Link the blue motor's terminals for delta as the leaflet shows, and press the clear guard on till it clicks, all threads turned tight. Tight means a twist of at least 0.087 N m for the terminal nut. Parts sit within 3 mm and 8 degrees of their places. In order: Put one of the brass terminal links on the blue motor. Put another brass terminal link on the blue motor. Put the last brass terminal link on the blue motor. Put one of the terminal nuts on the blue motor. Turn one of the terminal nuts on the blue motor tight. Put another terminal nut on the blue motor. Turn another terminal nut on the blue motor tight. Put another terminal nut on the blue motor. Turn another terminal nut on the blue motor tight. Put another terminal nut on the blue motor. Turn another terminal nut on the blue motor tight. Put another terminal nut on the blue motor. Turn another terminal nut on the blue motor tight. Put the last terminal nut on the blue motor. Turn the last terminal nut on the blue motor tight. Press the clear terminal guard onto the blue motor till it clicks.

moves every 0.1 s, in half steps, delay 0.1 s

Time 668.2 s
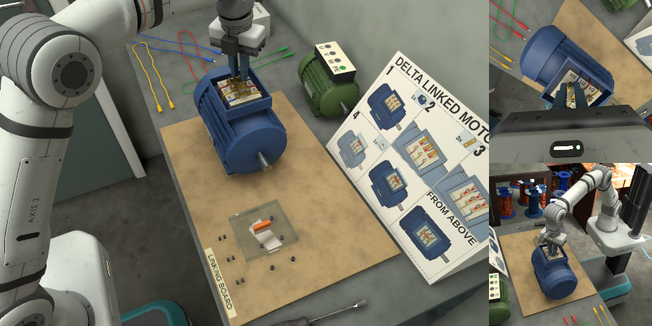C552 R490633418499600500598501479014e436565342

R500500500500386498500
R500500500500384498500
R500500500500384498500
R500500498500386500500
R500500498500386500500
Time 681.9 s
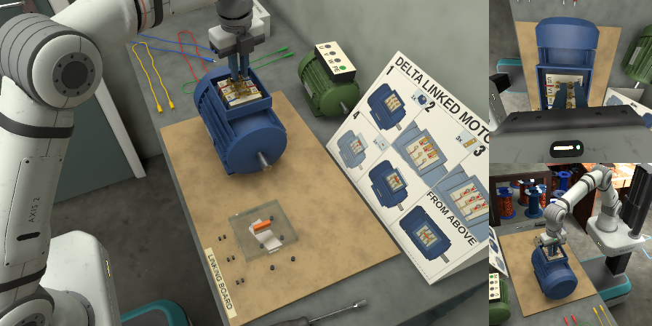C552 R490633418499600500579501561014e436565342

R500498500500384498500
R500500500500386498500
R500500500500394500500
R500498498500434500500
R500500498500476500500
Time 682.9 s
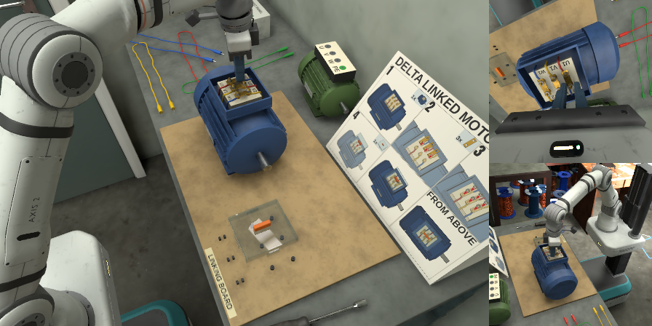C552 R490633418500600499485501599010e436565343

hold
R500498500500506500500
R500500500500544500500
R500500500500586500500
R500500500500604500500
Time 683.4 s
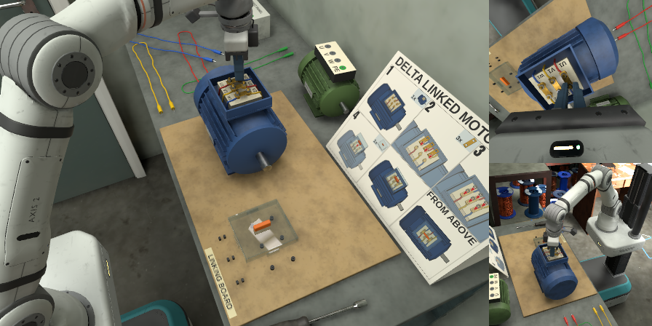C552 R490633418500600499509501600009e436565343

R500500500500608500500
R500500500500608502500
R500500500500608502500
R500500500500608500500
R500500500500608500500
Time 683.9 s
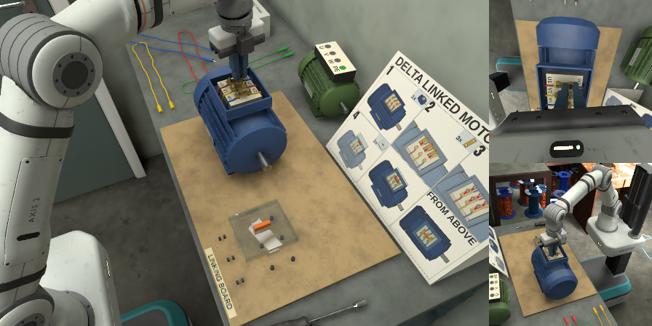C552 R490633418500600500594500535009e436565342

R500500500500608500500
R500500500500608502500
R500500500500608502500
R500500500500608500500
R500500500500608500500
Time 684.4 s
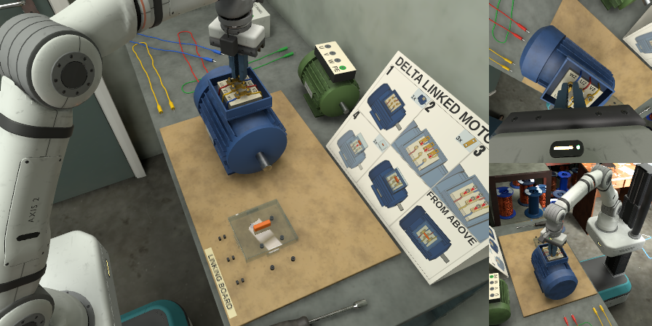C552 R490633418500600500578500438009e436565342

R500500500500608502500
R500500500500608502500
R500500500500608500500
R500500500500608500500
R500500500500604500500
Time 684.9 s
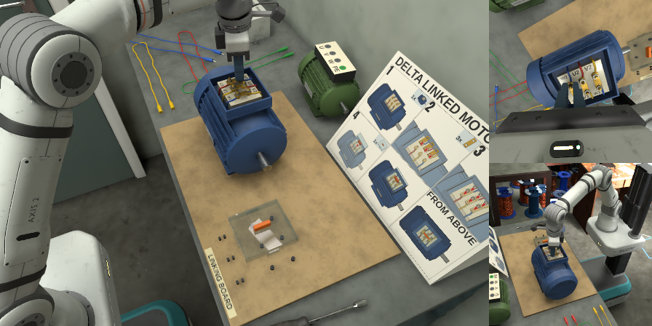C552 R490633418500600500498500400009e436565342

R500500500500588500500
R500500500502572500500
R500500500502556500500
R500500500500540500500
R500500500500522500500
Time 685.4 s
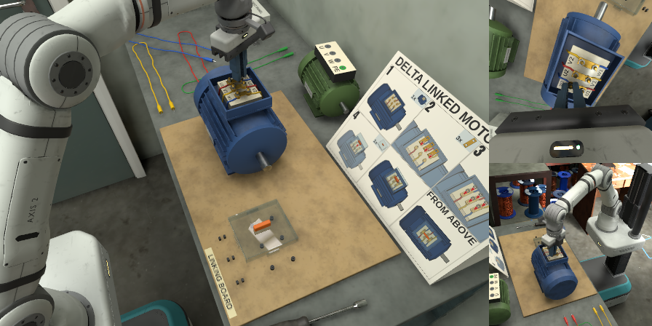C552 R490633418500600500432500427009e436565342

hold
hold
R500500500500500500510
R500500500500500500507
hold
hold
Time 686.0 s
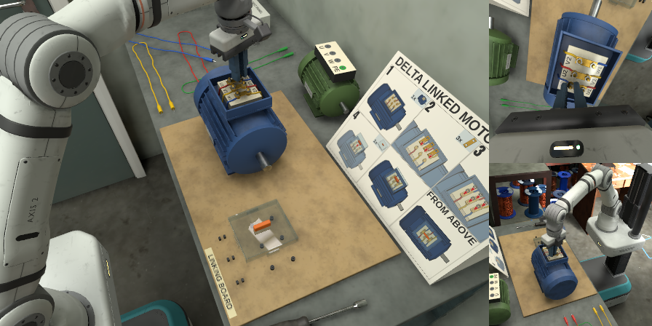C552 R490633418501600500430501429017e436565342

R500496498
R500480498
R500464496
R503462480500498500500
R507468459500494500500
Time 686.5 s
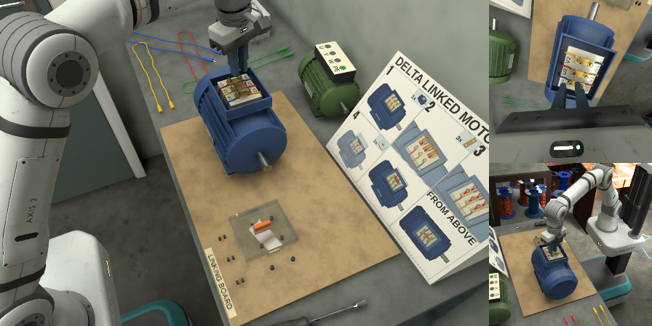C552 R490628417501600501430501429016e436564341

R511480433500486500500
R514490415500478500500
R517498405498472500500
R517502401498468500500
R517506399500468500500
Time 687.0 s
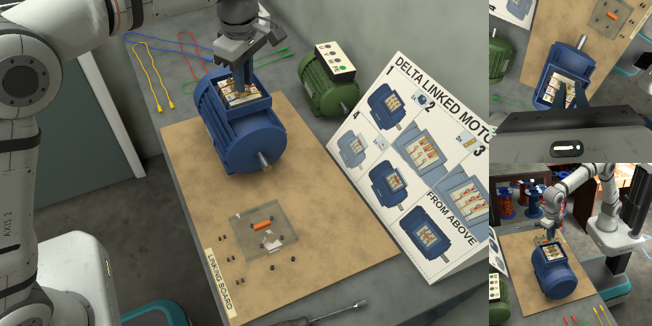C552 R494625393500600500447500415016e431553325

R517506399500468500500
R517506399498468500500
R519506398498468500500
R519508398498468498500
R517514401498468498500
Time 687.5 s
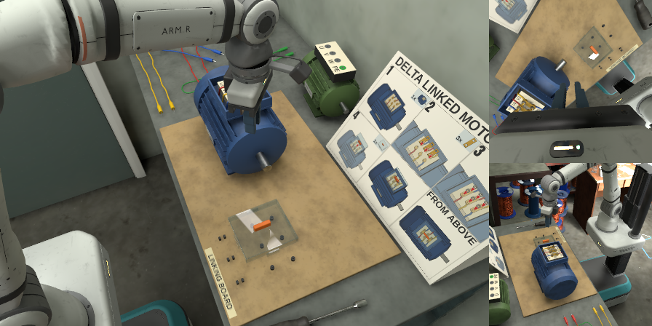C552 R498627368500600501472501404016e427548313

R515530407498468500500
R514550415498468500500
R512572437498468500500
R507588459498468498500
R505598480500468498500
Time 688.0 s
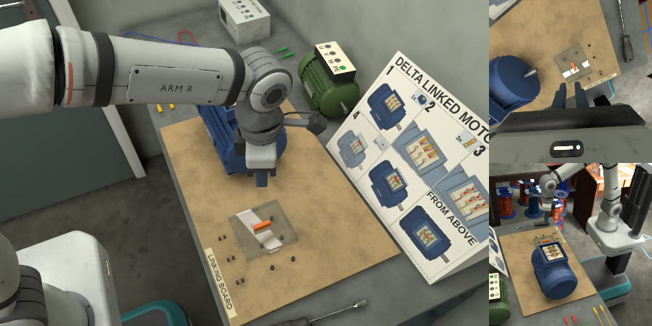C552 R501640346500600500503500400016e426546305

R502598494500468500500
R500592498498468500500
R500582500498470498500
R500568500500474498500
R500554500500480500500
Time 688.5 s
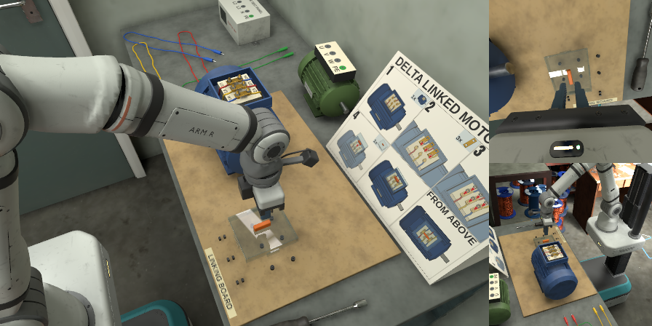C552 R502665344500600499532499405016e435550309

R500538500500488500500
R500528500
R500516500
R500510500
hold
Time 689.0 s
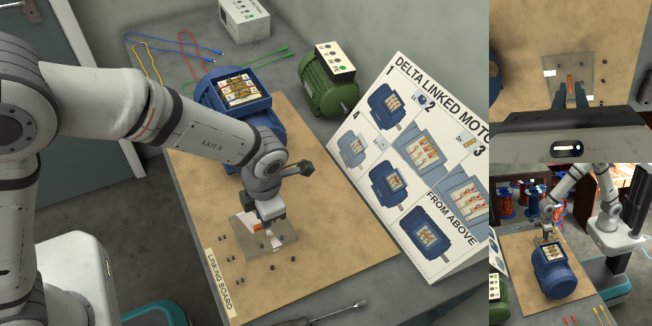C552 R502674344500600499539499408016e440553312

hold
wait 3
R500502500500500500504
R498506498
R496510498500498500500
R496510498
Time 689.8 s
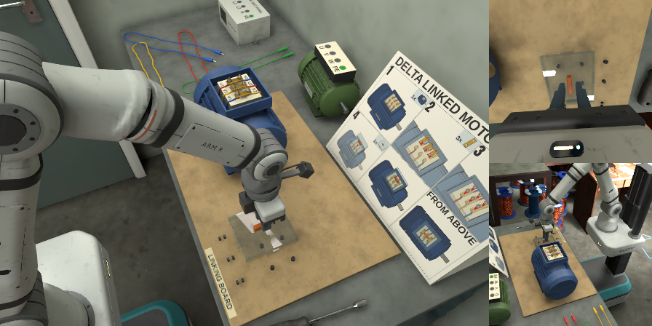C552 R501675344500600499540499408020e441553312

R496510500
R496510500
R498510500
R500512500
R500512500
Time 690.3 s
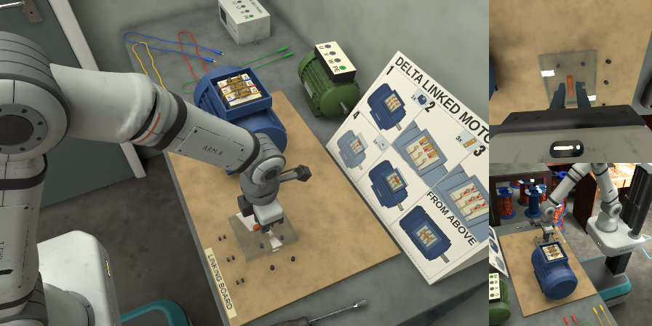C552 R501678344500600499540499408020e442554313

R500510500
R500508500
R500506500
R500504500
R500504498
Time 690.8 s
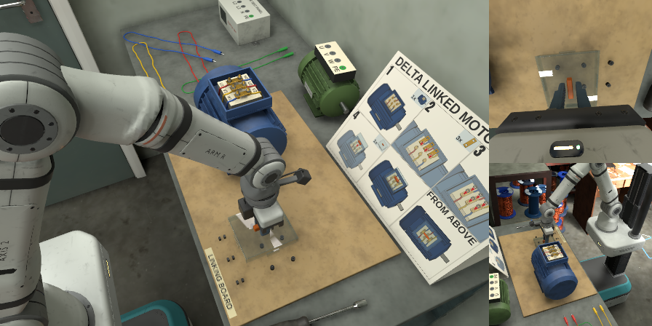C552 R501680344500600499540499408020e443555314

hold
R500500500
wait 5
R500500500500500500480
hold
hold
hold
R500500498
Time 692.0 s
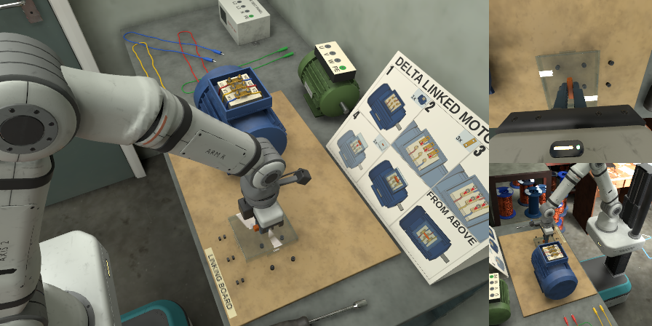C552 R501680344500600499540500408010e444555314

hold
R500494500
R500476500
R500456500500498500500
R498444498500494500500
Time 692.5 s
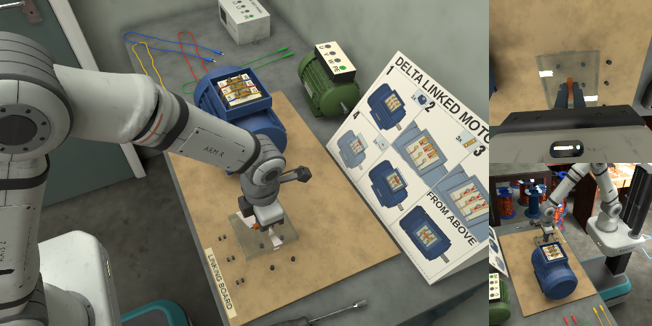C552 R501675344500600499541499409009e441553312

R498432500500490500500
R500418500500480500500
R500404500500468500500
R500396500500462500500
R498392500500460500500
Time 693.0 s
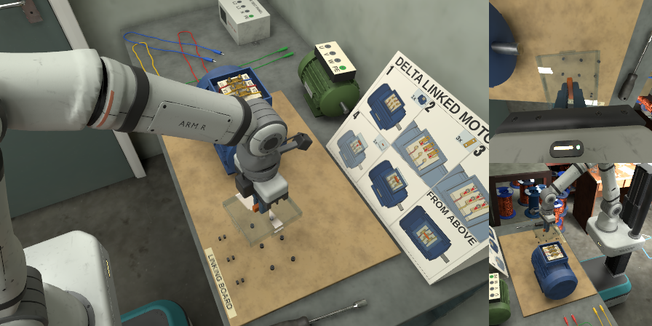C552 R501652344501600500560499420009e429547306

R498392500500458500500
R498394504500458500500
R497396518500458500500
R495404536498458500500
R489426565498458500500
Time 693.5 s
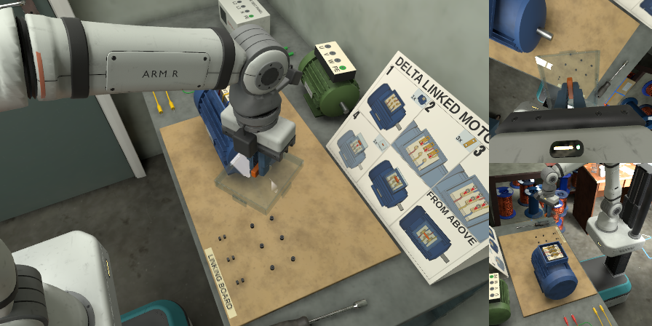C552 R500626347501600500585499447009e422545302

R484450587500458502500
R483476599500458502500
R481492606502458500500
R480500608502458500500
R482502608502458500500
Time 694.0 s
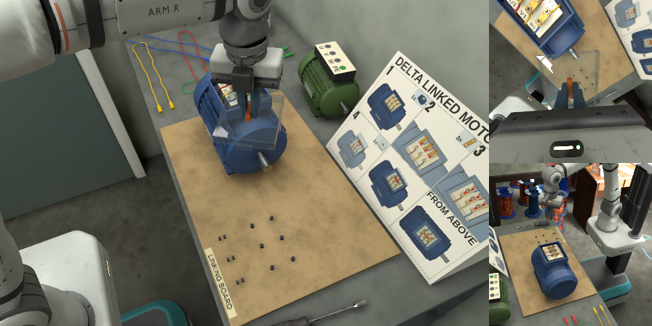C552 R495616375500600500599500489009e426548314

R482504608502458500500
R481504604500460500500
R483504595500460500500
R486508581502460500500
R489512565502466500500
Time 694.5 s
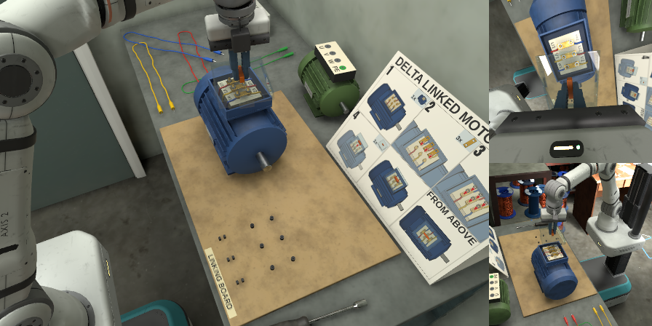C552 R491618402500600500596500528009e432556330

R490514551502476500500
R494516534500486500500
R497514518
R499510508
R498508502
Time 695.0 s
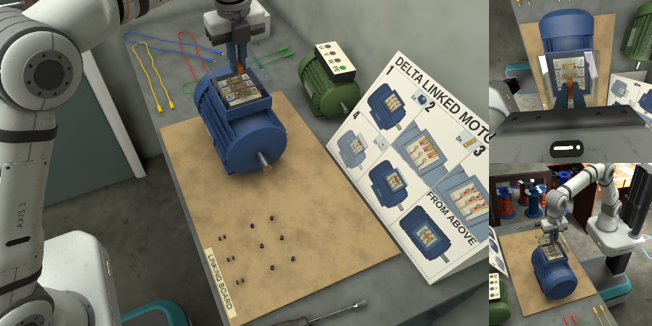C552 R490621410500600500592500539009e434560336

hold
hold
hold
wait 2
R500508500
R500518498
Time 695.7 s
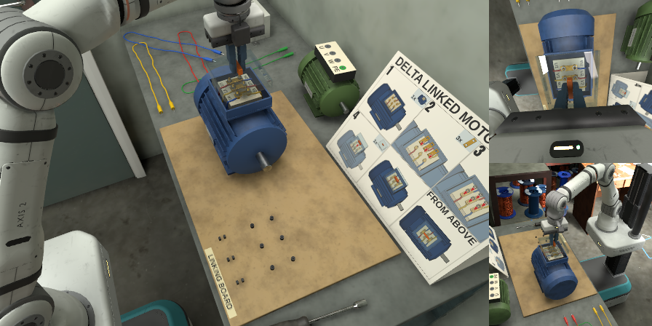C552 R490622410500600500592500539009e434560336

R500522498
R500520498502498500500
R500516498
R498512498500500500500
R498508500
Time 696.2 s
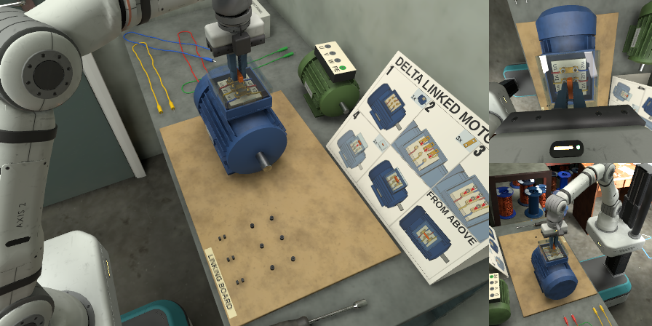C552 R490628410500600501592500540009e434560336

R500508502
R500510500
R500512500
R500516500
R500518502
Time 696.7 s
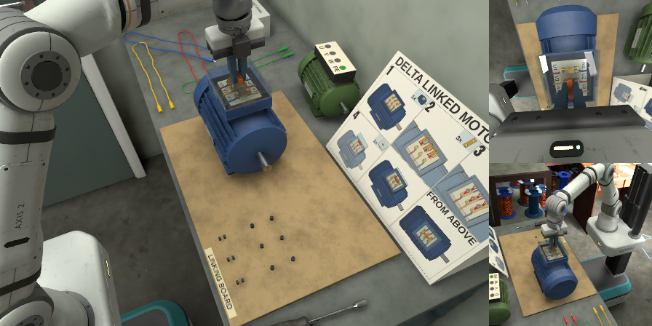C552 R489628410499600502592500540009e434559336

R500522502
R500524502
R500524500
R500522498
hold
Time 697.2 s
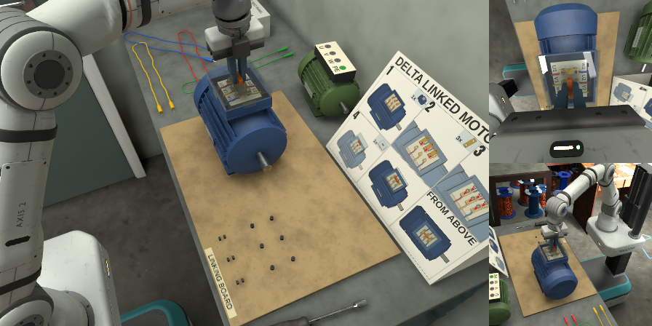C552 R489629410501600500592499540009e434560337

hold
R500514498
R500506498
R500500498
R500494500
hold
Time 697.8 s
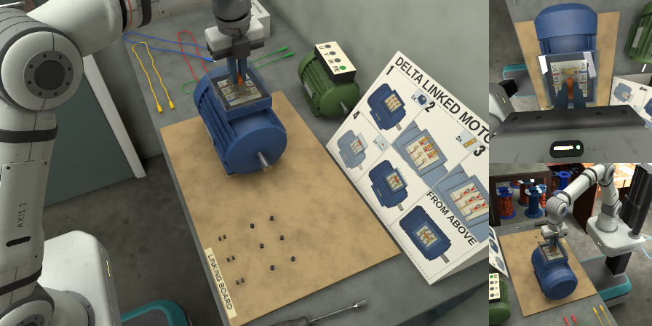C552 R489629410500600500592500540009e434560336

hold
R500498500
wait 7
R500498500500500500531
R500500500
hold
hold
hold
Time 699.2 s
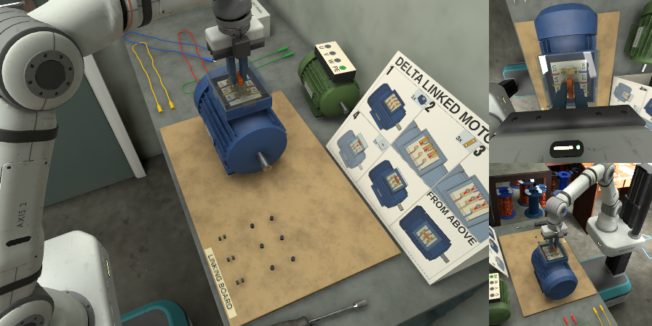C552 R490629410500600500592500539023e434560337

hold
hold
hold
hold
R500488500
R500468498
